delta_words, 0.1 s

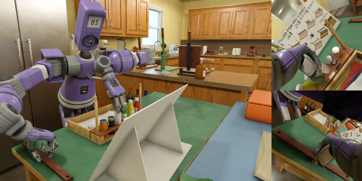R -335 409 576, 0 100 0, 62 0 79, 18, tips 14 30 124, 23 63 125, 6 63 125, -11 43 56. L -83 301 794, 13 98 13, -60 -3 80, 23, tips 15 -26 124, 24 -63 125, 6 -65 125, -10 -43 56. Base. Camera 424, 0 26 97, 100 -1 0

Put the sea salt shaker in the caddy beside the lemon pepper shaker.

R right 0 close 14t502525491i499487496m500488494r500500500 L down 6 close 15t502475492i497514495m500511495r500500500 B500500500
